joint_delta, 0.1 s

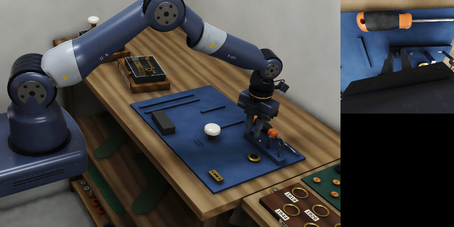R joints 18 64 49 0 67 -34, 641 -192 37, 0 0 -100, 27 -96 0, 19. Torso joints 526. Base. Camera -147 -972 755, 45 72 -53, 87 -50 7

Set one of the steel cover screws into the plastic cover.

R500500500500501500481 B500500500
